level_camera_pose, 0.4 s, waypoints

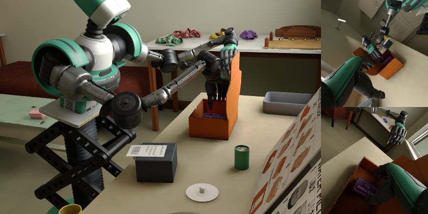R 178 463 1311, 2 100 5, 39 -6 92, 65, tips 15 6 124, 21 86 126, 4 86 125, -13 87 122, -27 86 110. L 270 406 1550, 1 86 -51, 37 47 80, 84, tips 15 3 124, 21 -96 126, 4 -96 125, -13 -96 122, -28 -97 106. Base. Camera 1311, -2 34 94, 100 6 0
R545616578502600505539494592065t500500500i500500500m500500500r500500500l500500500 L568601637501586449537547580084t500500500i500500500m500500500r500500500l500500500 B500500500

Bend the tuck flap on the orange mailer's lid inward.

R543593574506600507558490581066t500499500l499503500 L579604634518575437550548572084
